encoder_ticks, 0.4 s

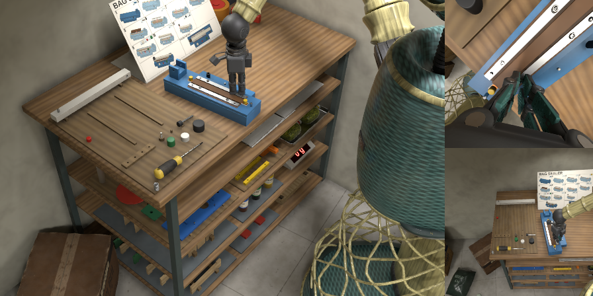R joints 157 44 3 130 -64 -48 -135, 527 -368 82, -5 1 -100, -9 -100 -1, 9. Torso joints 577. Base. Camera 601 1131 1276, -1 -71 -70, -100 1 0
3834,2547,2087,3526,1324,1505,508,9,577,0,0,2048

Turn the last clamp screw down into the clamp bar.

3835,2544,2083,3527,1326,1510,525,0,577,0,0,2048
